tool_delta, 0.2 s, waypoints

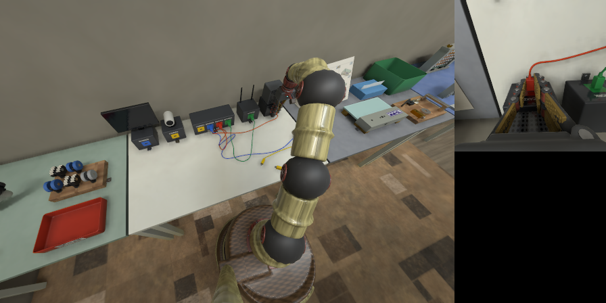R 318 687 759, -5 99 12, -95 -1 -33, 18. Base. Camera 747, 0 84 54, 100 0 0

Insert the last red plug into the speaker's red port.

R492500502501498500492 B500500500
